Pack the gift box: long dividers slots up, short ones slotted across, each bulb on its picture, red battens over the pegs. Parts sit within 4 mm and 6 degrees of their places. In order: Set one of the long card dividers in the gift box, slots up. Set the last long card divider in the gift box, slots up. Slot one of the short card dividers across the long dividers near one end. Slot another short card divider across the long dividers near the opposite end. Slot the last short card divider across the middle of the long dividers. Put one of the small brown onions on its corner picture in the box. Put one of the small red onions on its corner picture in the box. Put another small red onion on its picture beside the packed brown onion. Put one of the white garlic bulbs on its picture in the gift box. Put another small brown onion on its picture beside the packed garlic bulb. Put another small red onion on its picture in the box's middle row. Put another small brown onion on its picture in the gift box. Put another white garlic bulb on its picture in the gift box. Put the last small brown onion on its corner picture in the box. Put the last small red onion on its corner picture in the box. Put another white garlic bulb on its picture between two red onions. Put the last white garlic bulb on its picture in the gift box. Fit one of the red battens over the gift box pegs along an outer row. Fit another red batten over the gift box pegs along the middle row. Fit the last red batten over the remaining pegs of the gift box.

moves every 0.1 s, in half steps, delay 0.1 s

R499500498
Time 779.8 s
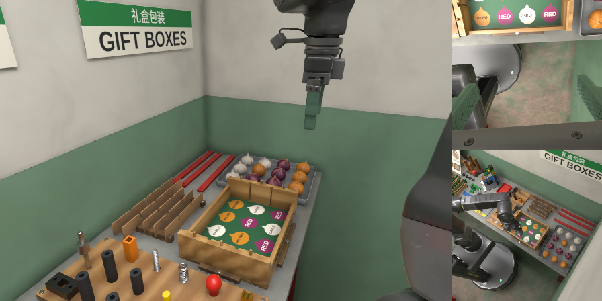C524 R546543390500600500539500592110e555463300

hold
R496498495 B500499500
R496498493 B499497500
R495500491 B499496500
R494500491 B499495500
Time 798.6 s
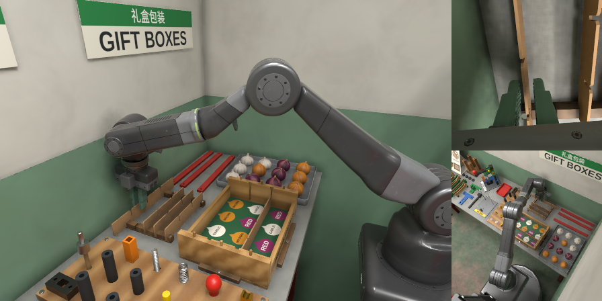C524 R438616416494600503590507458014e524524387

R500498500501500502486
hold
hold
hold
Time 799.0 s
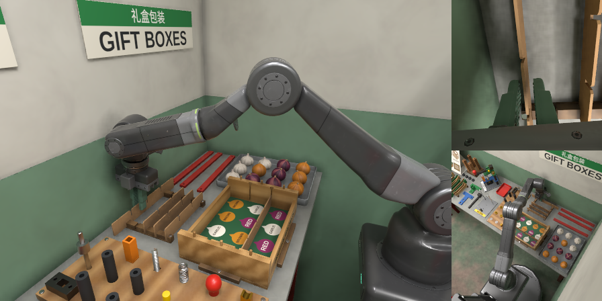C524 R437616416493600503590508458014e524523387

hold
hold
hold
hold
R504472501500500500505
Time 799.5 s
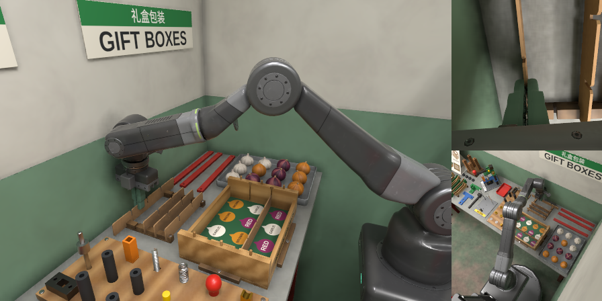C524 R438616416493600503590507458002e524523387

R510446497
R534434489
R565438478499500498500
R589444470499500496500
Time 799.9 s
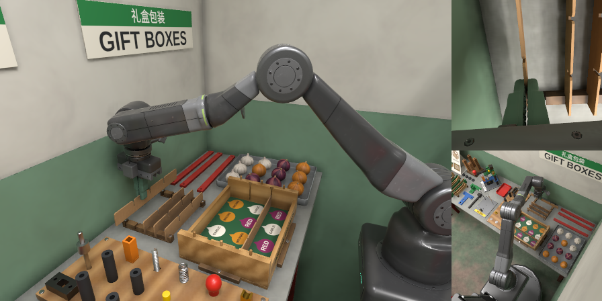C524 R443605414493600503590508458002e528517386

R604456463496500495500
R612466461
R614472461499500496500
R614478461498500494500
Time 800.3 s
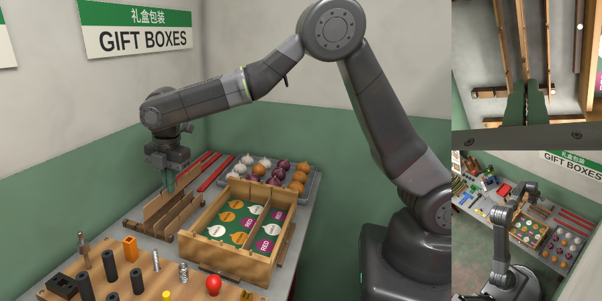C524 R465596406495600502590505458002e545498382

R614484461
R616490460499500496500
R612498461499500496500
R587510470499500496500
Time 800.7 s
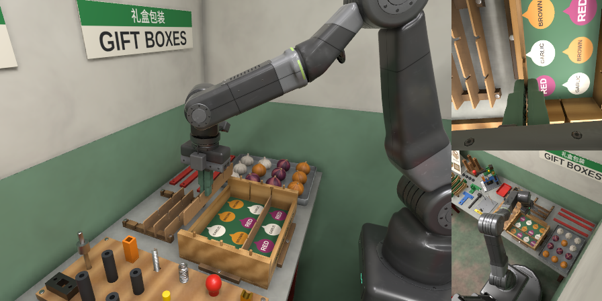C524 R490593397498600501591502458002e565486378

R559516480497500497500
R530512490
hold
hold
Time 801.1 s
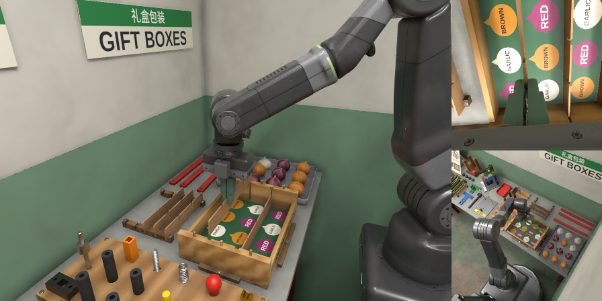C524 R501596394500600500591500458002e573482376

hold
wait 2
R500504500
R500512500502500499500
R502526499
